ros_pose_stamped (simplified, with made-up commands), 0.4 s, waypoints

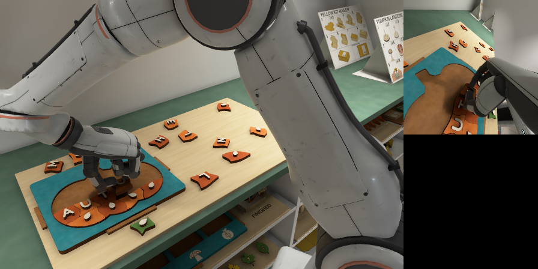R 572 -63 848, -2 -5 -100, -40 -92 6, 6, tips 25 47 155, 26 84 157, 9 64 89, -14 61 80, -31 59 72. Base. Camera 110 336 1313, 43 -75 -50, -87 -49 -3
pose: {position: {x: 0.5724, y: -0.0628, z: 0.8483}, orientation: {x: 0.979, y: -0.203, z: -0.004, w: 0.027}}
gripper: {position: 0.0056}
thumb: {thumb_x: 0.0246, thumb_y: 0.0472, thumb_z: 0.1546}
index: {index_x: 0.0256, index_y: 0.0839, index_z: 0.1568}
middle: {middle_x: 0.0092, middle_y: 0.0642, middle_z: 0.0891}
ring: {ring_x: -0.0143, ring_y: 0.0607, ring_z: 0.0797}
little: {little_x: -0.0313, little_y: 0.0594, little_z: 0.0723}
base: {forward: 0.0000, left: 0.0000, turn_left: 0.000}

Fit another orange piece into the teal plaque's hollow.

pose: {position: {x: 0.5743, y: -0.0619, z: 0.8439}, orientation: {x: 0.980, y: -0.197, z: 0.005, w: 0.023}}
gripper: {position: 0.0004}
thumb: {thumb_x: 0.0252, thumb_y: 0.0532, thumb_z: 0.1521}
index: {index_x: 0.0263, index_y: 0.0790, index_z: 0.1543}
middle: {middle_x: 0.0092, middle_y: 0.0643, middle_z: 0.0890}
ring: {ring_x: -0.0149, ring_y: 0.0606, ring_z: 0.0801}
little: {little_x: -0.0307, little_y: 0.0594, little_z: 0.0723}
base: {forward: -0.0001, left: -0.0001, turn_left: 0.000}
